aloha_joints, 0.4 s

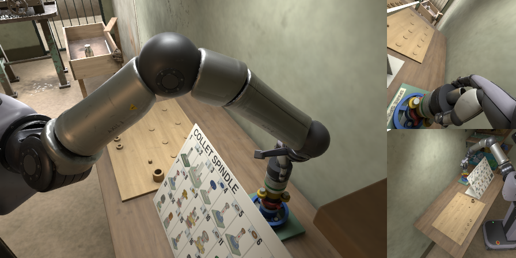R joints 152 36 -44 84 44 -52 -106, 423 -489 219, 0 0 -100, 92 39 0, 53, tips 11 6 105, 20 71 106, 5 71 105, -8 34 52. Torso joints 845. Base. Camera -101 -566 730, 66 42 -62, 53 -85 -1
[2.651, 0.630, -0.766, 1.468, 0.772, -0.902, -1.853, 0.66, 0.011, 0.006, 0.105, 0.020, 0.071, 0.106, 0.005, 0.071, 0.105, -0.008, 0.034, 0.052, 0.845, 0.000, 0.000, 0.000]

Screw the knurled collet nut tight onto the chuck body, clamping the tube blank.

[2.678, 0.341, -0.768, 1.864, 1.251, -0.220, -1.362, 0.47, 0.014, 0.022, 0.104, 0.019, 0.065, 0.106, 0.005, 0.064, 0.104, -0.008, 0.034, 0.050, 0.845, 0.000, 0.000, 0.000]
